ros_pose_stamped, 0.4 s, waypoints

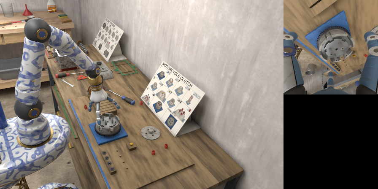R 404 -24 118, 8 -21 -97, 39 -89 23, 142, tips 0 -94 139, 82 47 139, -82 47 139. Base. Camera -36 -923 919, 51 66 -56, 82 -57 7
pose: {position: {x: 0.4037, y: -0.0241, z: 0.1183}, orientation: {x: 0.972, y: 0.203, z: 0.019, w: 0.113}}
gripper: {position: 0.1421}
thumb: {thumb_x: 0.0000, thumb_y: -0.0940, thumb_z: 0.1393}
index: {index_x: 0.0817, index_y: 0.0469, index_z: 0.1392}
middle: {middle_x: -0.0816, middle_y: 0.0470, middle_z: 0.1392}
base: {forward: 0.0000, left: 0.0000, turn_left: 0.000}

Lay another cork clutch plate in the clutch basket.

pose: {position: {x: 0.4425, y: 0.0883, z: 0.1564}, orientation: {x: 0.990, y: 0.105, z: 0.020, w: -0.088}}
thumb: {thumb_x: 0.0000, thumb_y: -0.0943, thumb_z: 0.1392}
index: {index_x: 0.0817, index_y: 0.0467, index_z: 0.1393}
middle: {middle_x: -0.0822, middle_y: 0.0476, middle_z: 0.1385}
base: {forward: -0.0001, left: 0.0000, turn_left: 0.000}
